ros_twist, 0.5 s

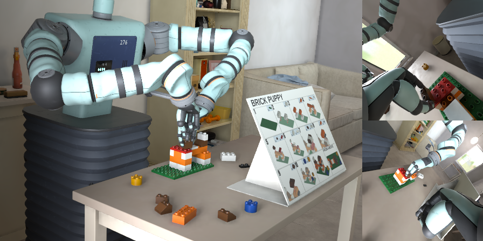R 501 -95 163, 1 -1 -100, -11 99 -1, 0, tips 18 37 67, 14 40 105, 5 37 62. L 381 55 95, -2 -2 -100, 6 100 -2, 17, tips 11 -18 104, 12 -56 105, 6 -38 53. Base. Camera 1219 -1027 467, -61 76 -22, 77 63 5

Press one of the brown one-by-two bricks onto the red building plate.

right_twist: {linear: {x: 0.000, y: 0.000, z: 0.000}, angular: {x: 0.00, y: 0.00, z: 0.00}}
right_gripper: {position: 0.000}
right_thumb: {thumb_x: 0.000, thumb_y: 0.000, thumb_z: 0.000}
right_index: {index_x: 0.000, index_y: 0.000, index_z: 0.000}
right_middle: {middle_x: 0.000, middle_y: 0.000, middle_z: 0.000}
left_twist: {linear: {x: 0.001, y: -0.001, z: -0.010}, angular: {x: 0.02, y: 0.00, z: 0.03}}
left_gripper: {position: 0.001}
left_thumb: {thumb_x: 0.003, thumb_y: -0.002, thumb_z: 0.000}
left_index: {index_x: 0.000, index_y: 0.000, index_z: 0.000}
left_middle: {middle_x: 0.000, middle_y: 0.000, middle_z: 0.000}
cmd_vel: {linear: {x: 0.000, y: 0.000}, angular: {z: 0.000}}
